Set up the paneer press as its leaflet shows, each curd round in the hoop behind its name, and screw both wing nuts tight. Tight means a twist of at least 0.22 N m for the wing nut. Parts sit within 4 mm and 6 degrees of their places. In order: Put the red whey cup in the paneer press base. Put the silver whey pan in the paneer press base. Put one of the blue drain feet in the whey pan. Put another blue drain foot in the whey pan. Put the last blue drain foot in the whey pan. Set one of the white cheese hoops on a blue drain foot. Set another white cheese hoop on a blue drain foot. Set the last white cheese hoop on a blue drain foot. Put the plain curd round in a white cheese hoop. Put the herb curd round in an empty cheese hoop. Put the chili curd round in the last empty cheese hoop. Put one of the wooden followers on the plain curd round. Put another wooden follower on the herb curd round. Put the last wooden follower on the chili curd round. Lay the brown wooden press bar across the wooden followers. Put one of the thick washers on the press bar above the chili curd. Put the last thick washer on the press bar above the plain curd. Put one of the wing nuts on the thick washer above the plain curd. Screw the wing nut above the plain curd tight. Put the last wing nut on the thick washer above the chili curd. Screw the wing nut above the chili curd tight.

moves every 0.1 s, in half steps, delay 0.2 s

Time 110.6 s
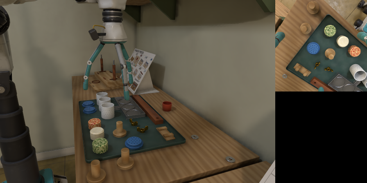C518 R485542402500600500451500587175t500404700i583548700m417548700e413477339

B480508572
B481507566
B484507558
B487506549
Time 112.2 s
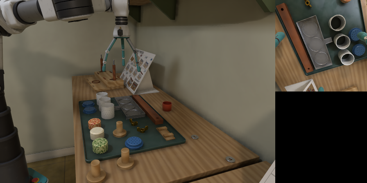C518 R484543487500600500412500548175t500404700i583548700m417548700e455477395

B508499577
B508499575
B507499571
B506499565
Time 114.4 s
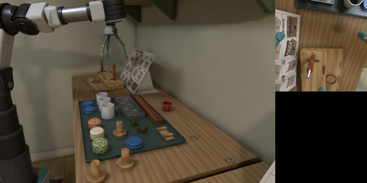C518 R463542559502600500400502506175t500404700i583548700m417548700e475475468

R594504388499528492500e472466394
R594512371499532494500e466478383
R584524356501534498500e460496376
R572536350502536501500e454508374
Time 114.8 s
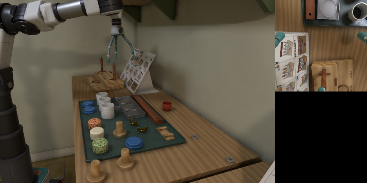C518 R478542545508600498402508518175t500404700i583548700m417548700e472468454

R555548353502534504500e453522383
R535556363503532507500e452530395
R517558382503528510500e456538410
R505554406503522510500e462536429
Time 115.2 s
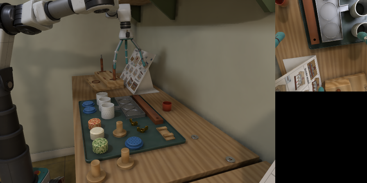C518 R491548521507600498408507538175t500404700i583548700m417548700e465468433

R497544432504516508500e471530450
R496530458501510506500e484522471
Re494512488
hold
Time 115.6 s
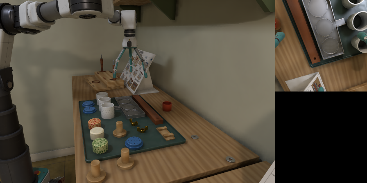C518 R493557503501600500414501551175t500404700i583548700m417548700e457474419

hold
hold
hold
hold
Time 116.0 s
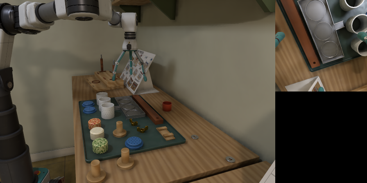C518 R493559501500600500415500553175t500404700i583548700m417548700e456475417

hold
R496496502
R495494504
hold
R496496502
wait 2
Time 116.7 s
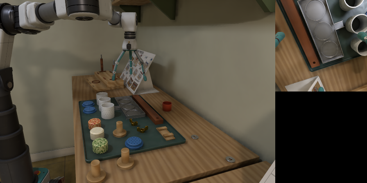C518 R493559501500600500415500553175t500404700i583548700m417548700e456475417

R503500500t500505500i495497500m505497500
R507502497t500511500i491495500m509495500
R517506497501502498500t500512500i490494500m510494500
R525508493501504498500t500511500i491495500m510495500
R536512491500504500500t500511500i490495500m510495500
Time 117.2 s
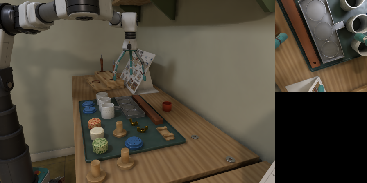C518 R494559501500600500415500553162t500412700i576544700m424544700e456475417

R548518487500504500500t500511500i491495500m509495500
R555522488500506500500t500511500i491494500m509494500
R559522486t500511500i491494500m509494500
R560522484501506498500t500511500i490494500m509494500e517512522
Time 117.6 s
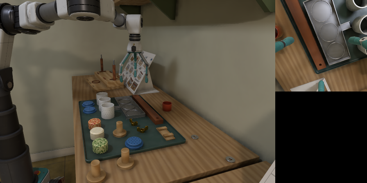C518 R501562499500600500416500555134t500427700i564537700m436537700e457475418

R562522482501506498500t500511500i490495500m510495500e517514522
R563524483501508498500t500511500i490495500m510495500e520518527
R563524483t500511500i490494500m510494500e519516525
R562522485498506499500t500511500i490494500m510494500e519516528
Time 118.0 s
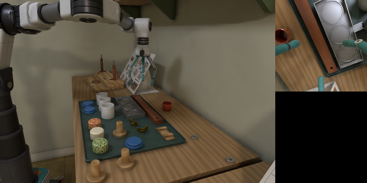C518 R511566497500600500418499558106t500441700i552530700m448530700e459477421

R560522484498506499500t500512500i490494500m510494500
R560524484500506497500t500512500i490494500m510494500
R560526484501506498500t500504499i494497499m506497499
R560526484501506498500t500518496i476486495m524486495
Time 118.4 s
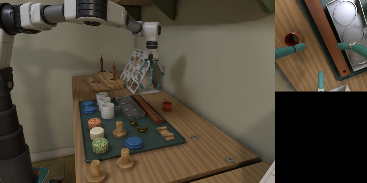C518 R522571494499600500420499561076t500457700i539523700m461523700e462479424

R560526484500506500500t500502500i497498500m503498500
R559528486498506499500t500513498i485491497m515491497
R558530487500506497500t500493502i510506502m490506502
R554534487500506497500
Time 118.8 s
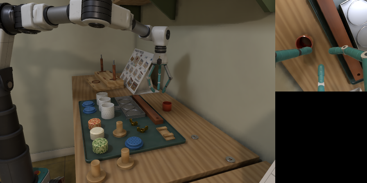C518 R533576491499600501423499563047t500468698i525514698m475514698e465481430

R548536487500506497500
R536536491
R522532493t500499500
R510524497
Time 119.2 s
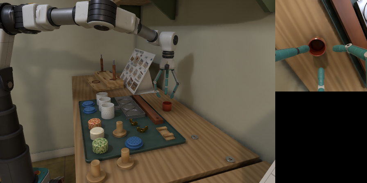C518 R543582489500600500425500566061t500463699i532518699m468518699e468483436

R502516497
hold
R497502500
hold
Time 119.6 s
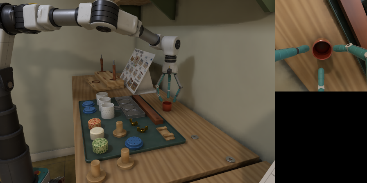C518 R545587488500600500425500566062t500463699i532519699m468519699e470484440

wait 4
R494496498
hold
hold
R496498499
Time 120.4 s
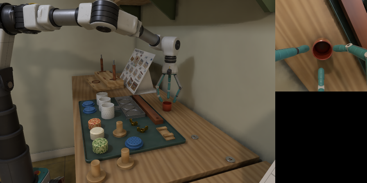C518 R545587489501600500425500566062t500463699i532519699m468519699e470484440

hold
hold
R493504495
R489512492
R489526492
